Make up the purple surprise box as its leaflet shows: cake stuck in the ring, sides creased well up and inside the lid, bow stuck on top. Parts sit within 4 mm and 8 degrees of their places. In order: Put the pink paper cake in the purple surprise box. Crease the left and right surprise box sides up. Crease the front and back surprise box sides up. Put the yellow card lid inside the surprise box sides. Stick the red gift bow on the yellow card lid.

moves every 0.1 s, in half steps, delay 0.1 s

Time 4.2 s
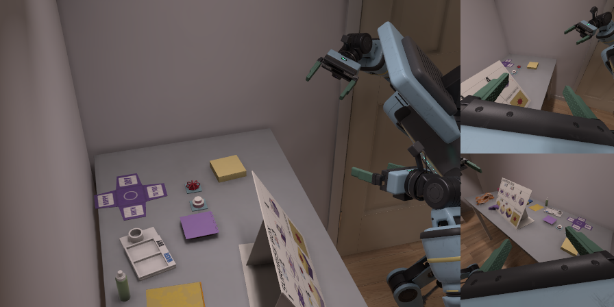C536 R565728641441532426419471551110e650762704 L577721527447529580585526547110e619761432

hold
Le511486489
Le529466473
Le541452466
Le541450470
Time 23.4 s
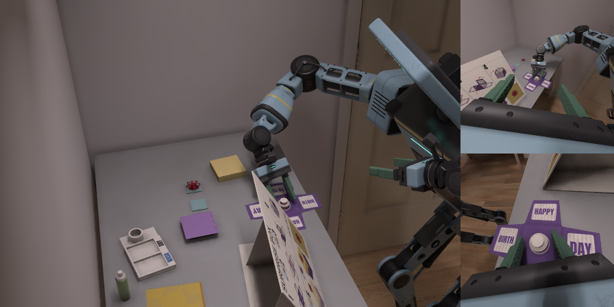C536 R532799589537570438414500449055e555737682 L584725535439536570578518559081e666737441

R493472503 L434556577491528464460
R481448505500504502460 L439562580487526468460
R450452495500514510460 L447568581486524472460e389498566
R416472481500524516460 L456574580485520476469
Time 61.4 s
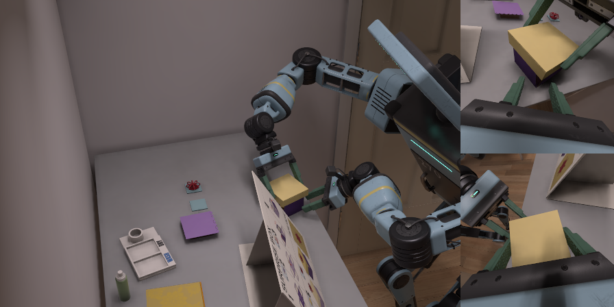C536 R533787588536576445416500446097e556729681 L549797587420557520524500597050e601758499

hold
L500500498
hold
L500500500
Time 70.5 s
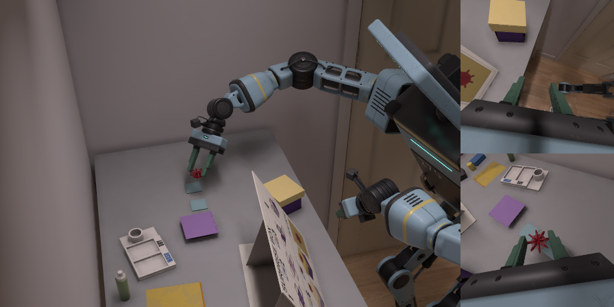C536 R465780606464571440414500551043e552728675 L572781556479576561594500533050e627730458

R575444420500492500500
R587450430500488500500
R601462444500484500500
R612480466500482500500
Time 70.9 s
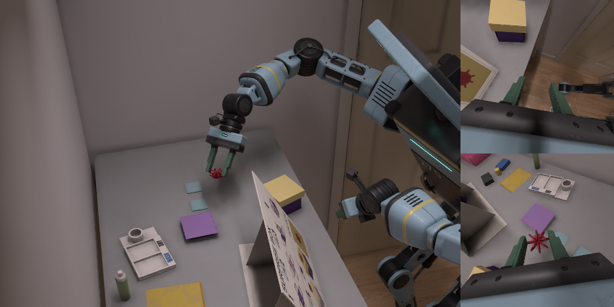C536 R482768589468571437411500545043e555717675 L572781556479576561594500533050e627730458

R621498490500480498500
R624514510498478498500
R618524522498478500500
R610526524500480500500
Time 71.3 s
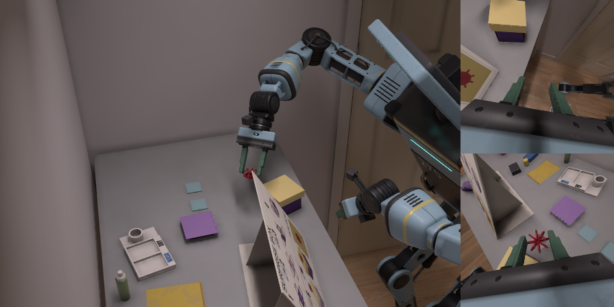C536 R508767586477571433405500532043e563713685 L572781556479576561594500533050e627730458

R594526522500482498500
R560532515500488498500
R529534508500494500500
R510524503500496500500
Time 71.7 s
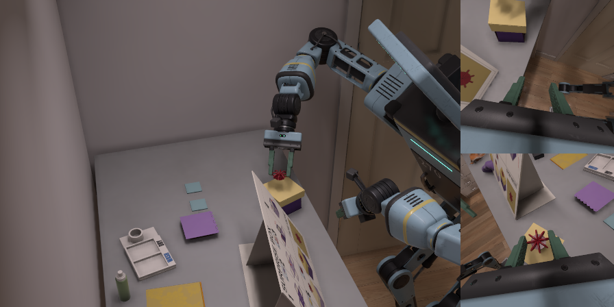C536 R528773590485571431402500521043e570718695 L573781556479576561594500533050e627730458

hold
hold
hold
hold
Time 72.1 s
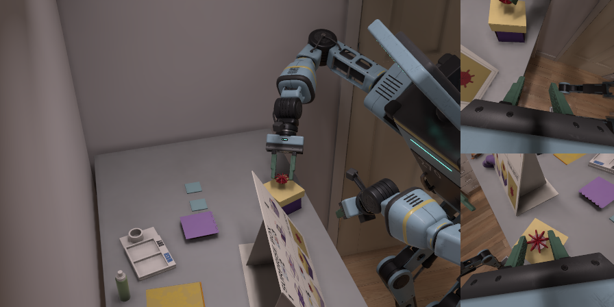C536 R529776591487571431402500519043e570720696 L572781556479576561594500533050e627730458

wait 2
R501516496e494506497
R501530494500502500500e489508490
R499528496
R500516500
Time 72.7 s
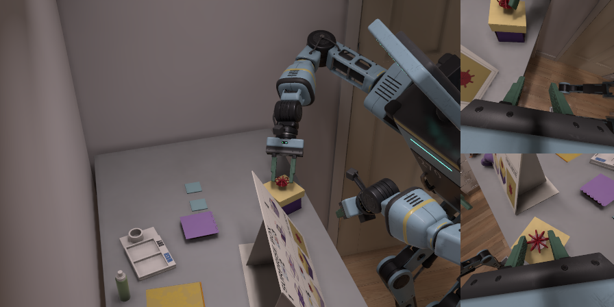C536 R529780590486571431402500519043e568721695 L572781556479576561594500533050e627729458

R500512500
R500510500
R500506500
hold
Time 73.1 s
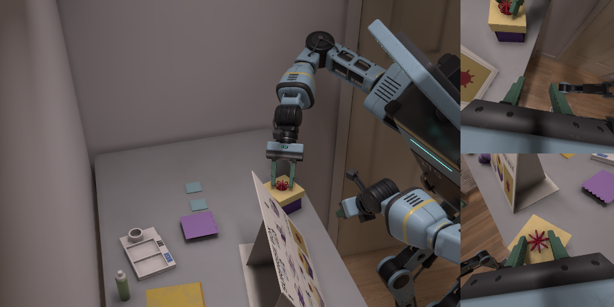C536 R529782590486571431402500520043e568721694 L572781556479576561594500533050e627730458

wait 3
R500496500
R500488500
hold
hold
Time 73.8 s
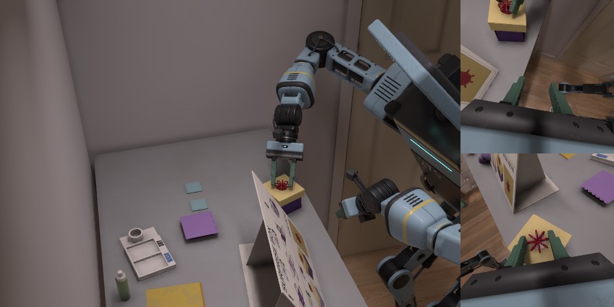C536 R529781590486571431402500520043e568721695 L572781556479576561594500533050e627730458

hold
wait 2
R500506500
R500510500
R500508500
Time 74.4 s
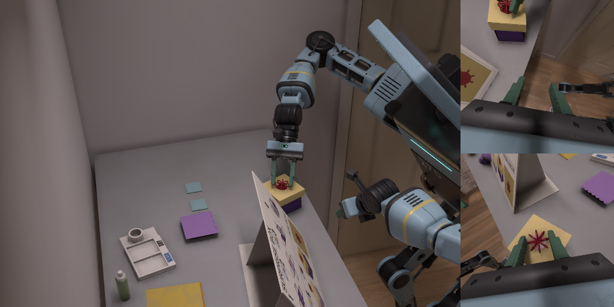C536 R529782590486571431402500520043e568721695 L572781556479576561594500533050e627730458

hold
hold
R500500500500500500534
hold
hold
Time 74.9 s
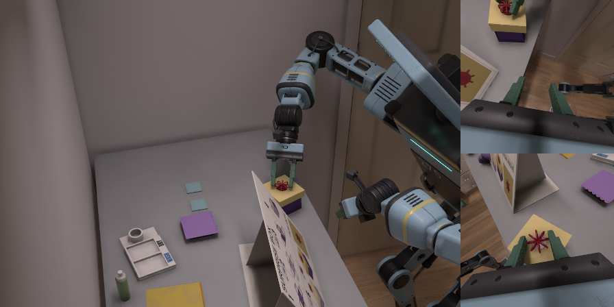C536 R529782590486571431402500520056e568721694 L572781556479576561594500533050e627730458

hold
hold
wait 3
R500496500
R500478502
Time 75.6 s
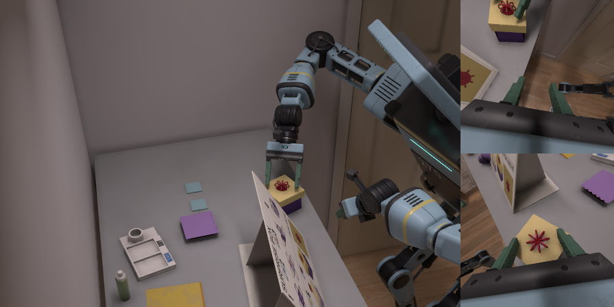C536 R529782590486571431402500520077e568721694 L572781556479576561594500533050e627730458

R501458504
R501442508
R502432512
R503422519
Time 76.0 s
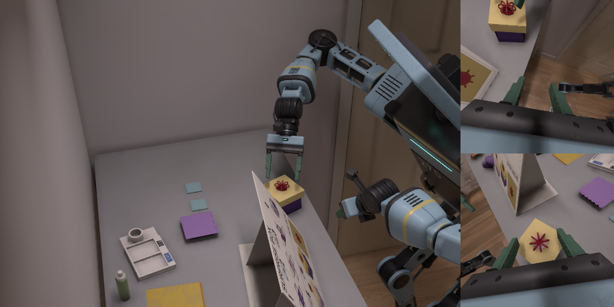C536 R529772591486571431402500520077e571719698 L572781556479576561594500533050e627730458

R505420521
R503434519
R500454512
R499478506
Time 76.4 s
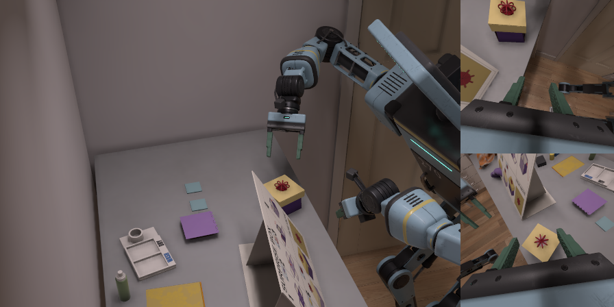C536 R531758595486571431402500520077e575719701 L572781556479576561594500533050e627730458

hold
R500500500
hold
hold
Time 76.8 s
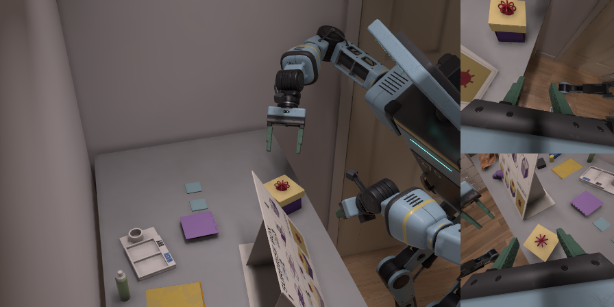C536 R530755596486571431402500520077e576719701 L572781556479576561594500533050e627730458

hold
hold
hold
hold
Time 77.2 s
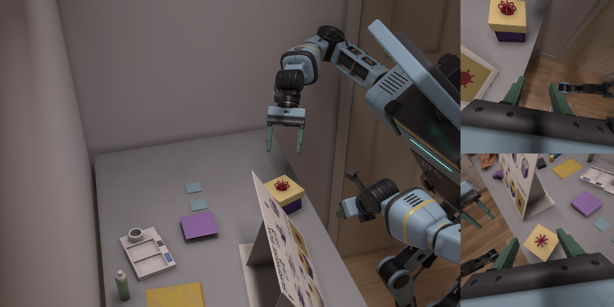C536 R530755596486571431402500520077e576719701 L572781556479576561594500533050e627730458

hold
hold
hold
hold
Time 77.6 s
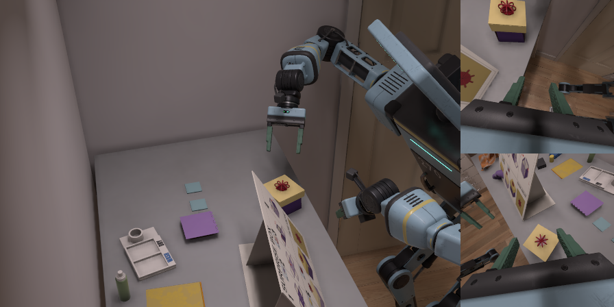C536 R530755596486571431402500520077e576719701 L572781556479576561594500533050e627730458

done
